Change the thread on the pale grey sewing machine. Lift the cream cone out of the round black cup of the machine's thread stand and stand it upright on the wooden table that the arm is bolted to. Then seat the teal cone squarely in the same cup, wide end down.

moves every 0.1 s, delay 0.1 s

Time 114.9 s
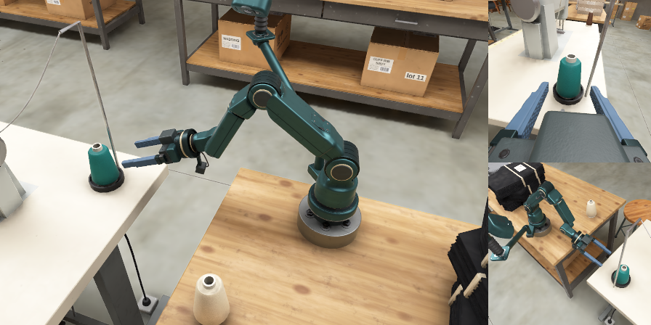C541 R432659439408535518520500598068

done
